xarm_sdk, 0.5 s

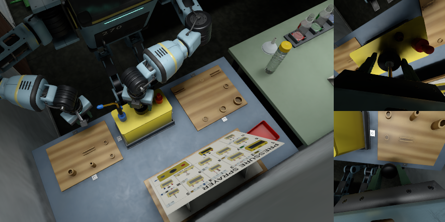R 379 -329 162, 0 2 -100, 32 -95 -2, 40. L 469 -101 220, -1 0 -100, 64 77 0, 67. Base. Camera 895 -215 1141, -35 20 -92, 49 87 0
right.set_servo_cartesian([379.1, -328.6, 162.4, -178.7, -0.3, 18.8])
right.set_gripper_position(309)
left.set_servo_cartesian([469.3, -101.1, 220.0, -179.8, -0.5, 140.1])
left.set_gripper_position(519)
base.move(0.0, 0.0, 0.0)

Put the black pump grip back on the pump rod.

right.set_servo_cartesian([379.3, -328.6, 162.5, -178.7, -0.3, 18.8])
right.set_gripper_position(239)
left.set_servo_cartesian([469.3, -101.4, 219.9, -180.0, -0.5, 205.8])
